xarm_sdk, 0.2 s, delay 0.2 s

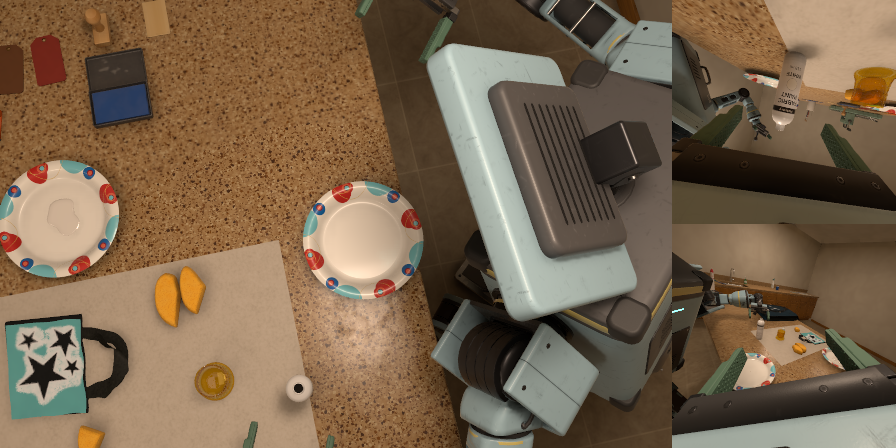R 440 -65 314, -10 99 -7, 89 12 43, 110. L 249 510 119, 37 -86 -34, 92 39 0, 110. Camera 245 419 1303, 11 -19 -98, -84 -55 1
right.set_servo_cartesian([440.5, -65.3, 313.9, 99.0, -64.0, 177.8])
right.set_gripper_position(850)
left.set_servo_cartesian([248.7, 510.4, 119.4, -179.2, 70.0, 113.9])
left.set_gripper_position(850)

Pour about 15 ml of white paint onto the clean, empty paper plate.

right.set_servo_cartesian([440.5, -65.3, 314.0, 99.0, -64.0, 177.8])
left.set_servo_cartesian([270.2, 468.0, 99.6, -179.0, 69.9, 114.0])
left.set_gripper_position(662)
